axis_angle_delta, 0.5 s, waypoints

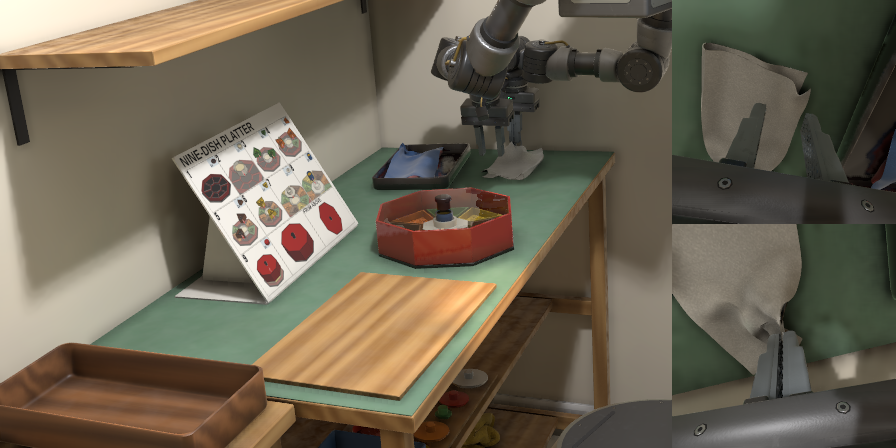R 504 -234 50, 7 -5 -100, 96 26 5, 2. L 468 -78 61, 7 -20 -98, 97 26 2, 34. Base. Camera -870 1877 695, 65 -69 -31, -74 -66 -10

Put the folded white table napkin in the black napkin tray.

right position: 1.0 -0.1 -2.1; rotation: -0.99 0.16 0.01 0.6; gripper: 1.7
left position: -0.8 0.2 0.3; rotation: 0.50 -0.80 0.33 1.5
base: 0.0 0.0 0.0
